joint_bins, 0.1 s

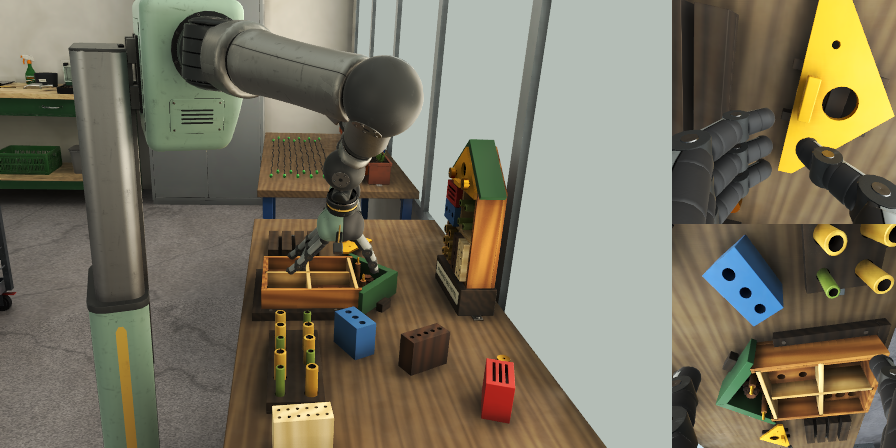R joints 85 69 -117 141 -50 -23 -11, 313 -196 182, 10 29 -95, -94 33 1, 126, tips 0 -75 145, 23 95 135, 0 74 147, -23 95 135. L joints 86 40 -124 83 -56 3 -53, 519 308 78, -7 1 -100, 99 -14 -7, 17, tips 0 18 145, 23 -16 147, 0 -16 146, -23 -16 147. Torso joints 904. Base. Camera -92 -1209 659, 34 88 -33, 94 -35 4

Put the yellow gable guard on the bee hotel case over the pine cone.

128 128 128 128 128 128 128 255 128 128 128 128 128 128 128 128 128 128 128 128 128 126 126 122 128 132 120 35 128 128 128 128 128 128 128 128 128 128 128 128 128 128 128 128
